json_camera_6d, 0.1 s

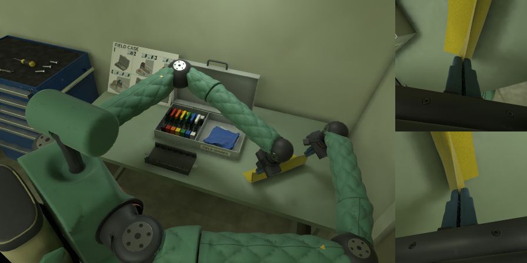R 501 100 1233, -17 47 87, -37 -85 38, 2. L 262 166 1150, -17 47 86, 37 84 -39, 2. Base. Camera 1835, 3 -73 -68
{"right": {"position": [0.501, 0.100, 1.233], "rotation": [-0.915, 0.256, -0.312, -0.367, -0.847, 0.383], "gripper": 0.002}, "left": {"position": [0.262, 0.166, 1.150], "rotation": [0.916, -0.250, 0.315, 0.366, 0.844, -0.392], "gripper": 0.002}, "base": [0.000, 0.000, 0.000]}

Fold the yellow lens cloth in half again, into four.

{"right": {"position": [0.506, 0.119, 1.231], "rotation": [-0.916, 0.255, -0.310, -0.355, -0.875, 0.330], "gripper": 0.000}, "left": {"position": [0.268, 0.184, 1.149], "rotation": [0.916, -0.253, 0.312, 0.355, 0.874, -0.331], "gripper": 0.000}, "base": [0.000, 0.000, 0.000]}
